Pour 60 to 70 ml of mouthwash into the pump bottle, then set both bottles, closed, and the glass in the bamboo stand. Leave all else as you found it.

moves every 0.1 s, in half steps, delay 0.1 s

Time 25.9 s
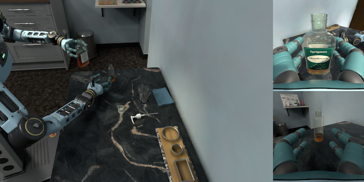C541 R457665461537504593593500463056t519464631i519536631m481536631r481464631e409633345 L421635492585509448448500415066t519541631i519459631m481459631r481541631e298629528

hold
hold
hold
R502500508t500504500i500496500m500496500r500504500
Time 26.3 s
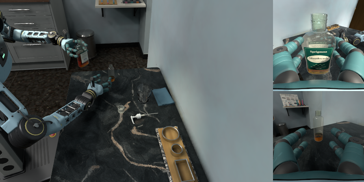C541 R457665461537504593593500463056t519464631i519536631m481536631r481464631e409633345 L421635492585509448448500415066t519541631i519459631m481459631r481541631e298629528

R506500520t500510499i500485498m500485498r500515498
R512500538t500503500i500497500m500497500r500503500
R518500550t500514497i500478495m500478495r500522495
R520500558t500497501i500504501m500504501r500495501
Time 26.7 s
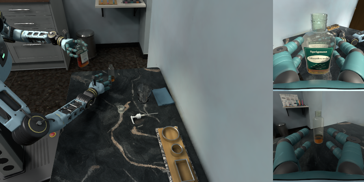C541 R459665465537504593593500463041t519471630i519528630m481528630r481472630e410633348 L421635492585509448448500415066t519541631i519459631m481459631r481541631e298629528

R522500558i500505501m500505501r500495501
R520500550r500489502
R514500540
R510500530
